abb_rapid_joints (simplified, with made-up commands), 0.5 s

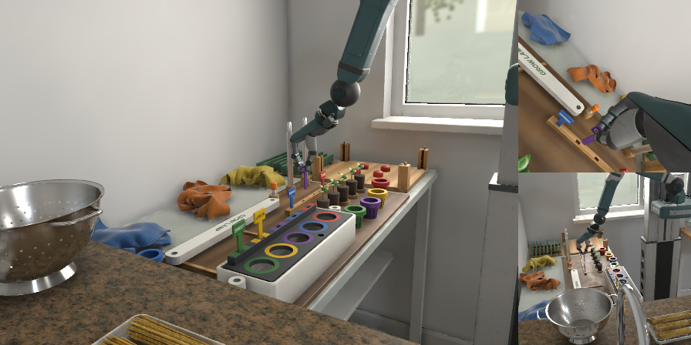R joints 91 58 101 -16 -3, 61 -583 132, -3 -1 -100, 2 -100 1, 0, tips 16 40 124, 21 55 125, 4 52 126. Torso joints 824. Base. Camera 1075 -29 427, -79 -55 -26, -56 82 -4
MoveAbsJ [91.2,57.6,101.3,-16.3,-2.7], v10, fine, tool0;
g_MoveTo 0.0;
Set_thumb [15.8,39.7,124.4];
Set_index [21.0,54.9,125.1];
Set_middle [4.1,52.3,125.8];
Set_torso [823.6];
Set_base [0.0,0.0,0.0];

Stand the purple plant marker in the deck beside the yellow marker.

MoveAbsJ [91.1,42.8,124.9,-27.0,-2.5], v300, fine, tool0;
Set_thumb [16.5,52.8,119.7];
Set_index [20.9,46.8,122.3];
Set_middle [4.5,45.5,122.9];
Set_base [-0.1,0.0,0.0];
